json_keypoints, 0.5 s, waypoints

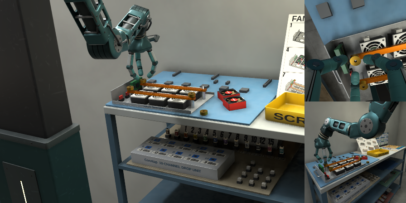R 543 132 966, -1 0 -100, -70 -72 0, 37, tips 0 -26 152, 23 14 152, -23 13 152. Base. Camera -742 -813 1444, 76 54 -35, 54 -83 -11
{"arm": {"points": [544.0, 132.4, 1086.3, 563.1, 152.7, 966.2, 523.6, 112.2, 966.4], "thumb": [0.0, -26.5, 152.3], "index": [23.5, 13.5, 151.9], "middle": [-22.6, 13.0, 152.2]}, "base": [0.0, 0.0, 0.000]}

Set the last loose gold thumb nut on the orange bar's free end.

{"arm": {"points": [531.2, 97.3, 1124.9, 540.5, 124.1, 1004.8, 521.7, 70.1, 1004.9], "thumb": [0.0, -26.9, 152.7], "index": [23.4, 13.3, 152.0], "middle": [-23.6, 13.7, 152.6]}, "base": [-0.1, 0.0, 0.000]}
